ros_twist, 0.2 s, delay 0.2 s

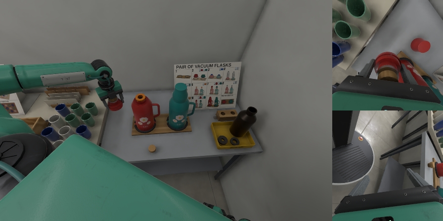R 218 -59 -6, -5 73 -68, 32 65 69, 110. L 450 511 184, 0 0 -100, 88 -47 0, 73. Base. Head 27 50. Camera 120 37 736, 57 29 -77, 45 -89 0

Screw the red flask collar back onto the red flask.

right_twist: {linear: {x: 0.000, y: 0.000, z: 0.000}, angular: {x: 0.00, y: 0.00, z: 0.00}}
right_gripper: {position: 0.110}
left_twist: {linear: {x: 0.080, y: -0.199, z: 0.180}, angular: {x: 0.01, y: -0.02, z: 1.11}}
left_gripper: {position: 0.064}
cmd_vel: {linear: {x: 0.000, y: 0.000}, angular: {z: 0.00}}
head: {pan: 0.00, tilt: 0.00}
